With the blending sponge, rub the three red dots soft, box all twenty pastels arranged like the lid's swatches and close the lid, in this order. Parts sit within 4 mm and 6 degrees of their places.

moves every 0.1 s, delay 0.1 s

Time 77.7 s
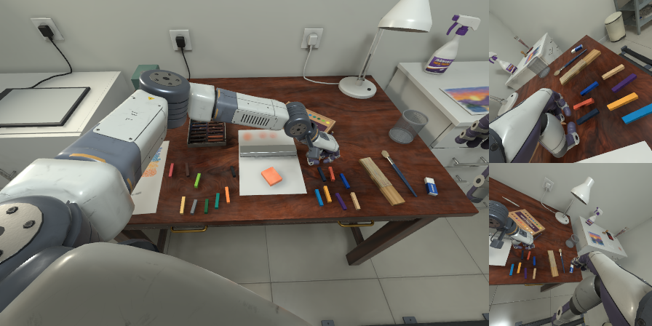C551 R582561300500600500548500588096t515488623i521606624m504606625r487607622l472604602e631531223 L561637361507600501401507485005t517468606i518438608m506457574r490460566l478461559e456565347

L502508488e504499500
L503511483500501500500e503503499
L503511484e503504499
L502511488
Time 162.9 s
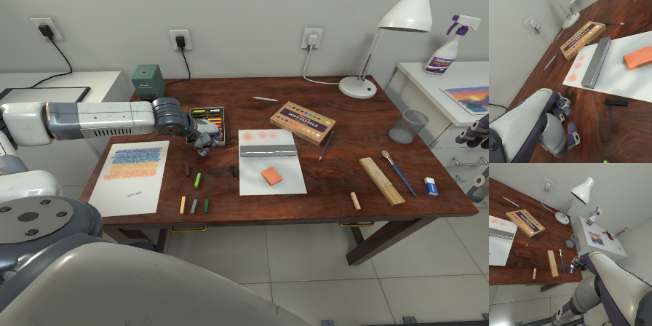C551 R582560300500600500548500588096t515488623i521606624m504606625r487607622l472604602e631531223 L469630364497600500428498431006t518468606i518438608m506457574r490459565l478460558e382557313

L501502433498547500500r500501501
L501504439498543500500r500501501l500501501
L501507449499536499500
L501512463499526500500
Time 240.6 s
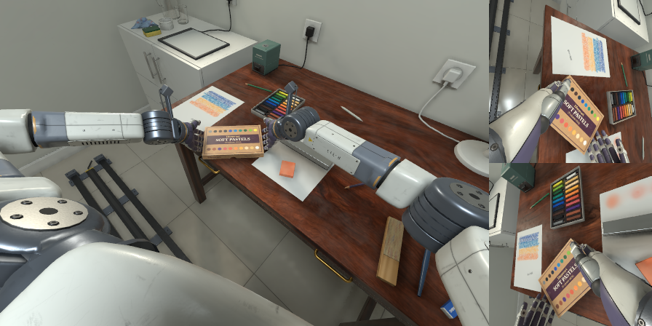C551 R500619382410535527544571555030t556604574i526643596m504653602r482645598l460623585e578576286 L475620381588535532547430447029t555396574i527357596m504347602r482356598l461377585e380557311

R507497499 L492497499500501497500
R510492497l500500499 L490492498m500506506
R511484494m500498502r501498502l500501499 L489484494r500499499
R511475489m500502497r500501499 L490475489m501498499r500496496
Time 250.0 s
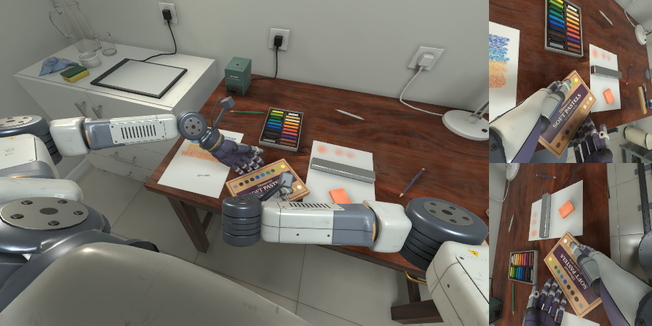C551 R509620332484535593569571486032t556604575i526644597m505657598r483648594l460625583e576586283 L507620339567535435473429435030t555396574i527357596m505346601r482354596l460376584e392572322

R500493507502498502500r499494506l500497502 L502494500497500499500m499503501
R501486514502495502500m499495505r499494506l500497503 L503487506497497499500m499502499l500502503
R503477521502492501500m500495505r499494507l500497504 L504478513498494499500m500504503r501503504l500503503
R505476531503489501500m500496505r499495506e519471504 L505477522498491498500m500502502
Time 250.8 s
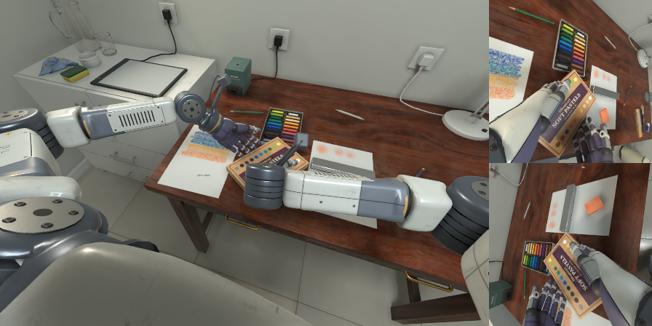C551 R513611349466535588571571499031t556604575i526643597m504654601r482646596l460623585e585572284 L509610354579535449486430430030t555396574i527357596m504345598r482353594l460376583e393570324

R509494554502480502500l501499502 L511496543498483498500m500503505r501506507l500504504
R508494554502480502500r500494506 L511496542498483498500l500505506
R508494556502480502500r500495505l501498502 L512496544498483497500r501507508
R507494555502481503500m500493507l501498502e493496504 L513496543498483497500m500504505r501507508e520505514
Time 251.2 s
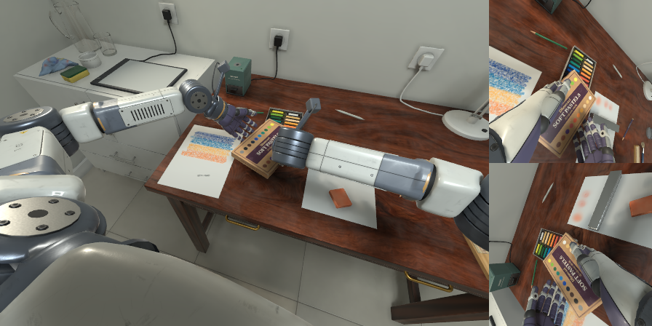C551 R517610372444536575568571518030t556604575i526643597m504653601r482645597l460622585e590565283 L511609376589535472506430429030t555396574i527357596m504345599r482354595l460376584e400573328

R506494556502481503500m500493508r500494506e486499507 L514495544498483497500m500504505
R505494553502481503500m500493508 L514495542498483497500m500504506r501507508l500504504
R504494550502483503500 L514496539498485497500m500504506l500504504
R501494540502486503500m500493507 L513497531499488497500
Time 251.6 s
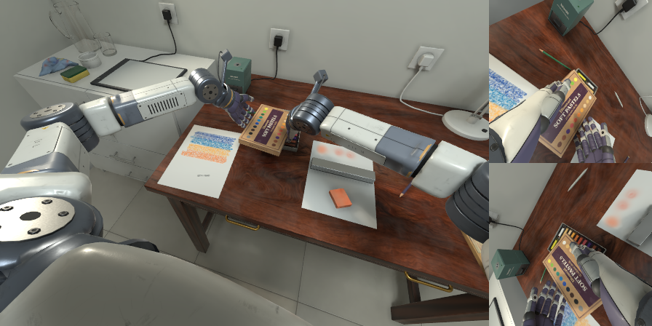C551 R521609390429536561563571531030t556604575i526643597m504653602r482645597l461622586e585564286 L514608393593535492521429432030t555396574i527357596m504346600r482354597l460377585e406574333

R498496525502491503500r499495505l500499502 L511497520499492497500m500503504
R495497512502495503500 L509498508m500504505
R493498504502497503500 L507498501
Rm501494506l500499501 Lr501505506
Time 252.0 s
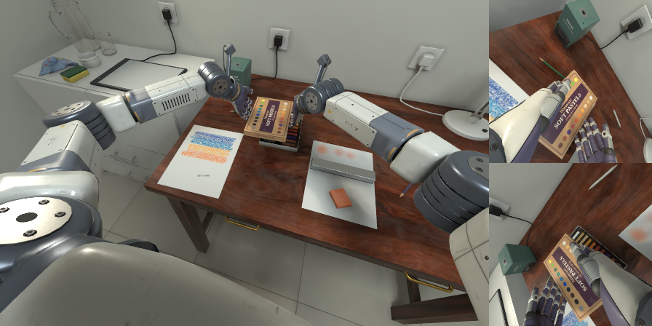C551 R524607401422536552558571539030t556604575i526643597m504653602r482644598l461623586e576565289 L516607403593535504530429436030t555396574i527357596m504346602r482355598l460378586e412575335

Lm500504504l500502502
Rm501495506r500495506 Lr501505505
L507499498r501505506
R495499501500499503500r500495505 L510500499499501496500m500503503r501505505l499501501
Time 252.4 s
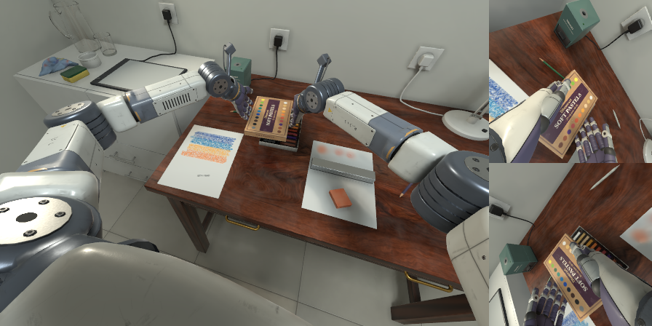C551 R524607402422535551558571540030t556604575i526643597m504653602r482645598l460623586e576565289 L516607404593535504530429436030t555396574i527357596m504346602r482355598l460378586e412575336

R499500503499499502500m501495506 L514501501498501495500m500504504
R507501507498499500500m501495505l499499501 L521502505496501493500m500505504r501504504
R512501510496498499500m500496505 L526503508494502492500
R512501510496498499500m500495505r499495506 L526503507495502493500r501506505l500501501
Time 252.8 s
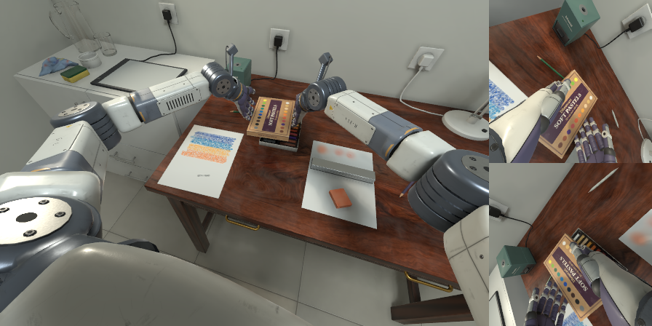C551 R527608403423538551560570538030t556604575i526643597m505653603r483645597l460623585e574564290 L519608405594533504528427437030t555396574i527357596m505346601r482355597l460378586e416577337

R508502507497499500500m500496504 L522503505496501494500m500503504r501506506
R502507502499499501500l500498502 L516506500498501495500m500503504
R498511498m501495504 L512509497r501507507
R497511495m501495505 L511509494m500506506r501507507l500501501
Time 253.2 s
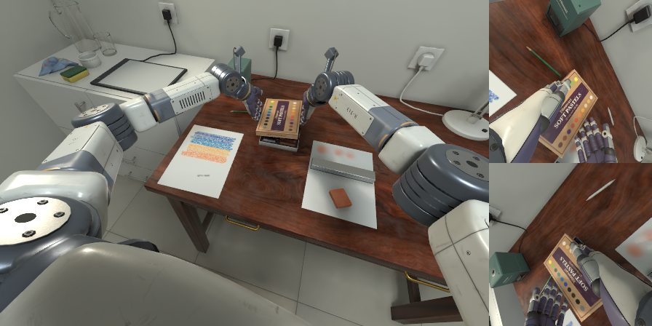C551 R533609406424544549563569535030t556604575i526643597m504653602r482645597l460623585e569564292 L526610408596529502525423441030t555396574i527357596m505346600r482355597l460378585e422579339

R497508494r500495505 L511506492
R497503493m501494506 L511502490m499506507r501507507
R497501492m501494506 L511500490m499504505r501507508
R497502493501499506500 L511500492500501499500m499505506l500501501
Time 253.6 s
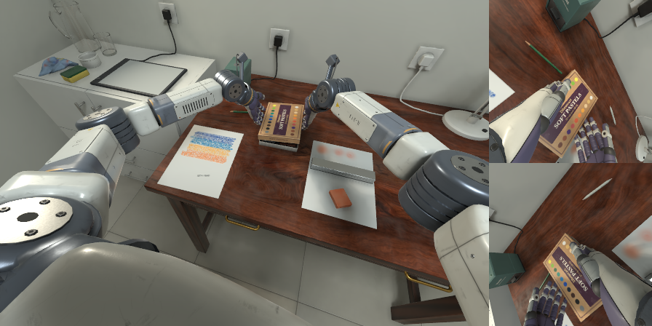C551 R536613403425544549563569535030t556604575i526643597m504653602r482645597l460623585e574566290 L528613405596529502525423441030t555396574i527357596m505346601r483355597l460378585e423581338

R498505495502499509500m501494506 L512501493500502502500m499506506
R499507497503499510500 L513502494501502504500r501506507
R498507497504499509500l501499501 L513503494502502503500m499505506l500501502e508497504
R495506496504499507500m500494507 L510504494503501500500m499506507r500506506
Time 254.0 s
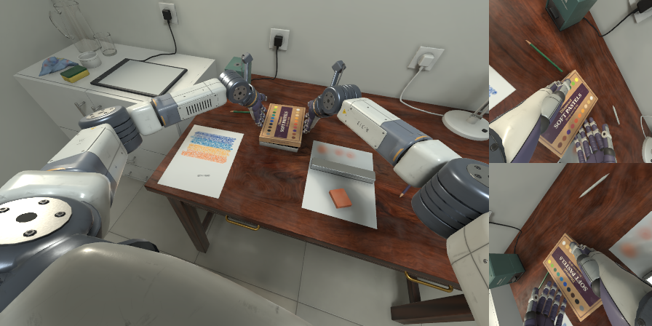C551 R537614402423539550559572536030t556604575i526643597m505653602r482645598l460623585e578568288 L530614404594535502529426440030t555396574i527357596m505347602r483355598l460378586e425580339

R492505496505499504500 L506504493503502497500r500505505l500501501
R491505496505498503500m500494506 L504505493503502496500m499506507l500500501
R491505497505498502500m500495506 L505506494502502496500r500506506
R491503498l500499502 L506504495501501496500
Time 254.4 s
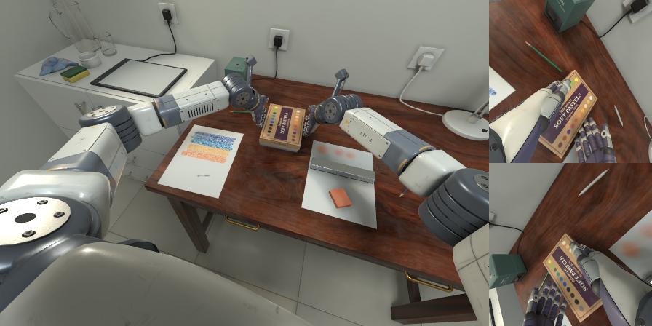C551 R538617400422534552557572540030t556604575i526643597m504653602r482645597l461623585e582571286 L530616403593537504530430435030t555396574i527357596m505346602r483355598l460378586e424580339

Lm499505505
Rm501495505
Rm501494506l500499500
Lm499506506
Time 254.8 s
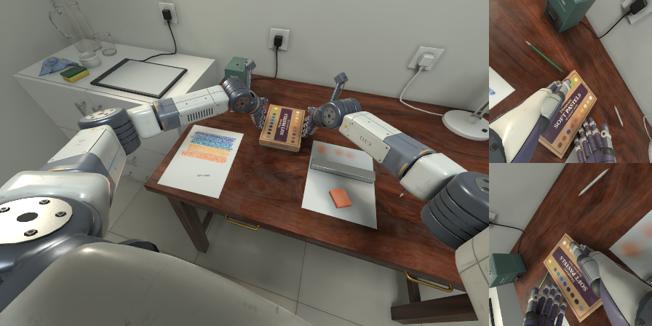C551 R538618400422534553558571541030t556604575i526643597m504654602r482645597l460623585e583572285 L530617402593536505530431434030t555396574i527357596m504346602r483355597l460377585e424581338

R492500500m501495505 L506501497
R492502500l500499502 L506503497m499506507
R492504500l500498502 L506505498r500506506
R492504500l500498502 L506505498
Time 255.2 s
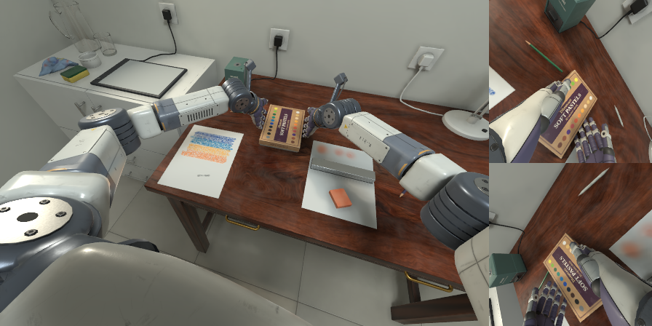C551 R538618400422533553558571541030t556604575i526643597m504653602r482645597l460623585e582572285 L530618402593536505530431434030t555396574i527357596m504346602r483355597l460377585e424581338

R492503500 L506504497m499506506
Rm501495506r501495506 Lm499505505r500506506
Rl500498502 Ll500501500
Lm499506506
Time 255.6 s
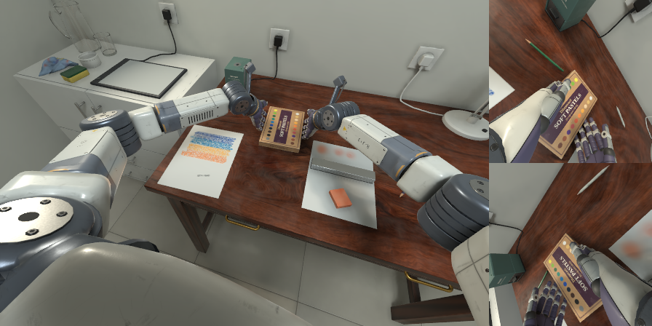C551 R538620400422533553558571541030t556604575i526643597m504653602r482645597l460622585e582573285 L530620402593536505530431434030t555396574i527357596m504346602r482355597l460377585e424582338

Rr500495505l500498503 Ll500500499
R492498500m501495505r500496505 L506499497r500506507l500501500
R495498499l499498502 L503499498l500499500
R500498498l499499502 L498498499l500499499
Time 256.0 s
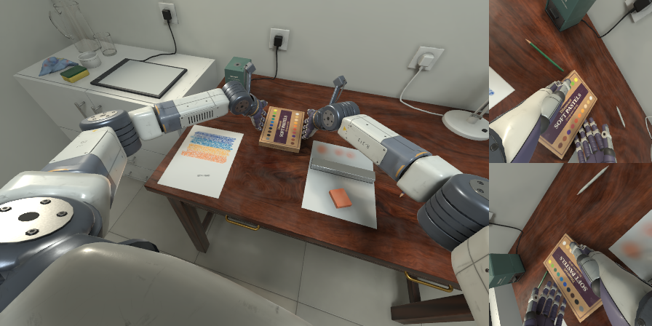C551 R538620400422534553558571541030t556604575i526643597m504653602r482645597l460623585e582573285 L530620402593536505530431434030t555396574i527357596m504346601r482355597l460378585e424582338

R504497496r501492508 L494497500l500500501
R507495495r501492508 L491495501m499505505l500501501
R508487491r500498501l500501499 L489486498r500504504
R507477487m500503497l500502498 L487477493r500504503
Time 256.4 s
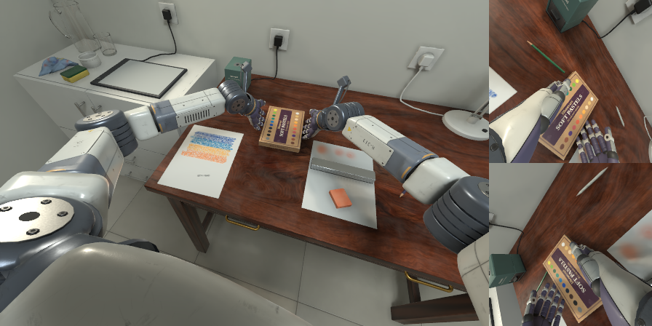C551 R540619398421532552556571542028t556604575i526643597m505649607r483639604l459622587e586573283 L527618403594534504528430434027t555396574i527357596m503352607r482360603l460377585e420581337

R505467480m499504496r499504496l501501498 L486467486m501496496r500496496
R501463476m499504496r500505495 L487463480m501494495r500494493
R498466476r500504496 L489466479m501495495r500494493e480483496
R498473480l500499501 L491474481
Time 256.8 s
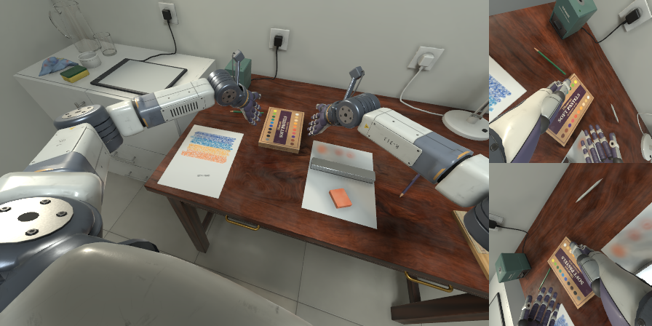C551 R542608392421531552556572542030t556604575i526643597m504653603r482643600l460622587e596567279 L522607398594534504528430435029t555396574i527357596m504349604r482358601l460377585e414577336

R498484486l499502497 L494484487m500498498
R498492493 L498492493m500497497r500499500
L500498498
R500499500 Lm500498497
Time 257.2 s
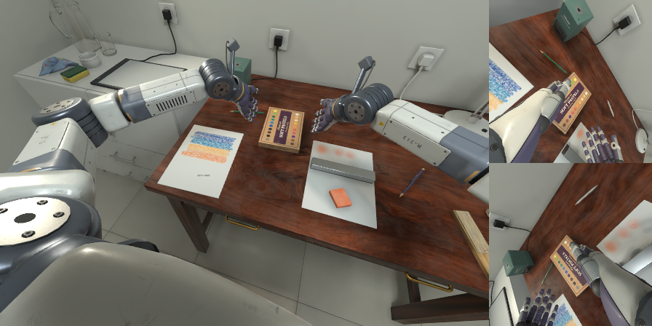C551 R541600386420531552556572542030t556604575i526643597m504653602r483645598l461620589e602562276 L520599392594534504528430434029t555396574i527357596m504347603r482355597l460377585e409573335

hold
Lm500501500
Lm500501501
hold
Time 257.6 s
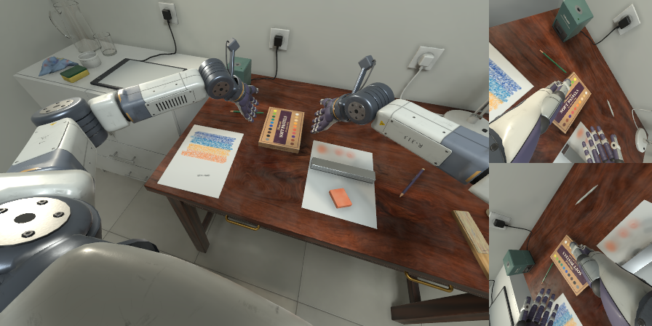C551 R541599386420531552555572542030t556604575i526643597m504653602r483645598l460621588e602562276 L520599392594534503527430434030t555396574i527357596m504346601r482355598l460377585e409573335

hold
hold
hold
hold
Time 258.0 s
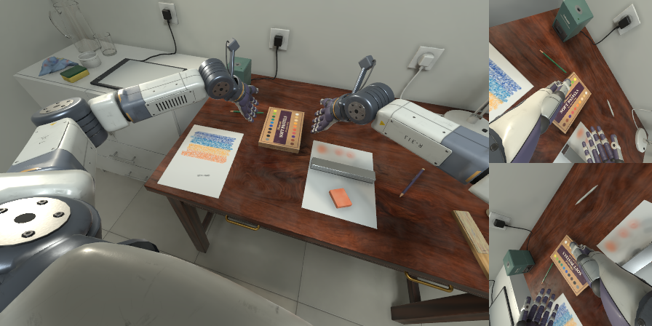C551 R541599386420531552555572542030t556604575i526643597m504653602r483645598l460621588e602562276 L520599392594533503527430434030t555396574i527357596m504346602r482355598l460377585e409573335

hold
hold
hold
hold
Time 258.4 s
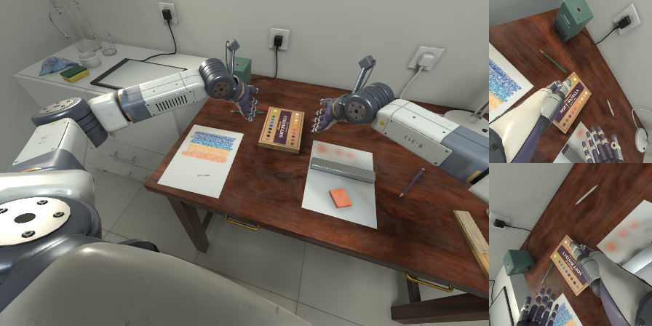C551 R541599386420531552555572542030t556604575i526643597m504653602r483645598l460621588e602562276 L520599392594534503527430434030t555396574i527357596m504346602r482355598l460377585e409573335

done
